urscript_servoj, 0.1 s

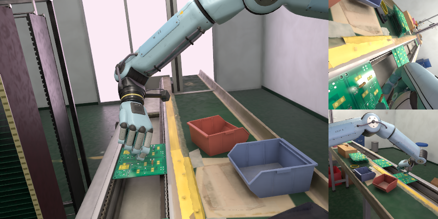R joints -49 69 -23 59 -108 -82 21, 706 499 21, 2 40 -92, -93 34 13, 9, tips 18 30 107, 18 63 108, 7 45 66, -10 42 59, -21 41 53. Torso joints 564. Camera 272 809 302, 68 -67 -30, -72 -69 -10
servoj([-0.8472, 1.2108, -0.4076, 1.0311, -1.8908, -1.4382, 0.3643])
rq_move(232)
set_thumb([0.018, 0.030, 0.107])
set_index([0.018, 0.063, 0.108])
set_middle([0.007, 0.045, 0.066])
set_ring([-0.010, 0.042, 0.059])
set_little([-0.021, 0.041, 0.053])
set_torso([0.564])

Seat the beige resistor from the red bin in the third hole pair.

servoj([-0.8813, 1.2321, -0.4501, 0.9747, -1.9223, -1.4581, 0.6158])
rq_move(255)
set_thumb([0.018, 0.032, 0.105])
set_index([0.019, 0.057, 0.106])
set_ring([-0.010, 0.043, 0.058])
